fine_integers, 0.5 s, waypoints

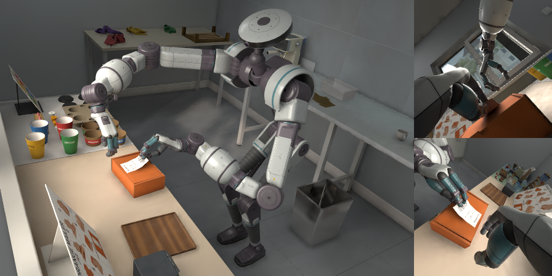R 840 -106 887, 1 -14 -99, -8 99 -14, 48, tips 21 24 153, 30 92 154, 6 92 154. L 698 -24 859, 85 6 -53, -53 8 -85, 0, tips 22 -49 152, 29 -66 154, 6 -64 154. Base. Camera 1297 1310 1784, -50 -72 -48, -85 52 11
83994,-10594,88735,-1246,31301,-2253,4806,2113,2357,15327,2956,9161,15420,599,9245,15440,69796,-2441,85938,-15456,16167,-7980,0,2163,-4920,15177,2933,-6644,15352,596,-6436,15442,0,0,0

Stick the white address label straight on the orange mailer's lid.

83076,-9796,88335,-1247,31304,-2255,4798,2132,2372,15325,2882,9168,15419,595,9246,15436,69626,-2336,85738,-15490,16184,-7974,0,2255,-5689,14942,2913,-6066,15140,564,-6121,15228,10,-5,-2
